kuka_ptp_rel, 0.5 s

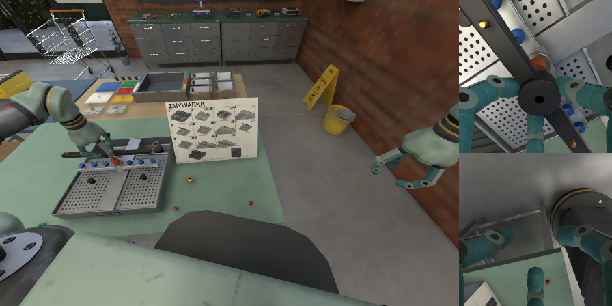R joints 111 70 -102 113 -119 116 34, 411 -382 286, 0 0 -100, -87 50 0, 48, tips 0 -32 147, 28 16 147, -28 16 147. L joints 61 86 -65 96 -125 104 -10, 377 568 183, 2 1 -100, 97 24 2, 32, tips 0 29 145, 20 -12 146, -16 -10 145. Torso joints 474. Base. Camera 99 16 654, 62 12 -78, 20 -98 0

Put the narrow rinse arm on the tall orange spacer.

R: GRIP(48.4)
L: PTP_REL {A1 -0.36, A2 -0.07, A3 -0.12, A4 -0.15, A5 0.20, A6 -0.65, A7 0.22}
L: GRIP(17.4)
